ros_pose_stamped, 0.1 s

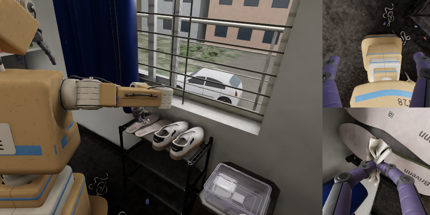R 494 -433 589, 53 -16 -83, -73 41 -54, 0, tips 0 -8 147, 0 8 148. L 405 54 962, 0 0 -100, 0 -100 0, 126, tips 0 75 146, 0 -74 147. Base. Camera -588 -486 1268, 87 -5 -48, -4 -100 3
right_pose: {position: {x: 0.4936, y: -0.4333, z: 0.5893}, orientation: {x: -0.498, y: 0.818, z: -0.214, w: 0.192}}
right_gripper: {position: 0.0000}
right_thumb: {thumb_x: 0.0000, thumb_y: -0.0078, thumb_z: 0.1468}
right_index: {index_x: 0.0000, index_y: 0.0077, index_z: 0.1484}
left_pose: {position: {x: 0.4051, y: 0.0544, z: 0.9619}, orientation: {x: -1.000, y: 0.000, z: 0.001, w: 0.001}}
left_gripper: {position: 0.1261}
left_thumb: {thumb_x: 0.0000, thumb_y: 0.0746, thumb_z: 0.1460}
left_index: {index_x: 0.0000, index_y: -0.0741, index_z: 0.1465}
base: {forward: 0.0000, left: 0.0000, turn_left: 0.000}

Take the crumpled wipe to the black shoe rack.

right_pose: {position: {x: 0.4910, y: -0.4470, z: 0.5970}, orientation: {x: -0.340, y: 0.903, z: -0.158, w: 0.211}}
right_thumb: {thumb_x: 0.0000, thumb_y: 0.0185, thumb_z: 0.1312}
right_index: {index_x: 0.0000, index_y: -0.0308, index_z: 0.1222}
left_pose: {position: {x: 0.4054, y: 0.0546, z: 0.9617}, orientation: {x: -1.000, y: 0.000, z: 0.001, w: 0.001}}
